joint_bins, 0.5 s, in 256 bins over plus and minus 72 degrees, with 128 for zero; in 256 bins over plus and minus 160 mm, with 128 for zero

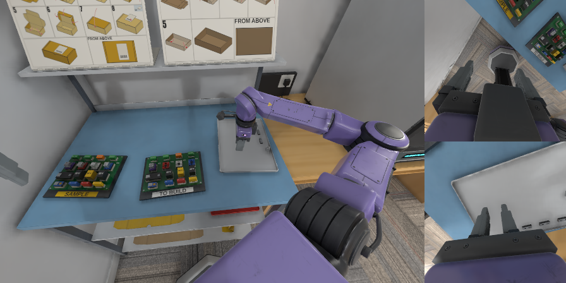R joints 155 91 27 122 54 111 -54, 403 -387 74, 2 1 -100, 76 -65 1, 28. L joints 152 43 54 100 -8 -118 84, 441 209 309, 0 0 -100, 0 -100 0, 94. Torso joints 656. Base. Head -35 48. Camera 114 -46 571, 55 -39 -74, -58 -82 0

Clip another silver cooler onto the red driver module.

103 154 164 119 102 148 91 75 128 128 128 128 128 128 128 255 128 128 128 128 128 128
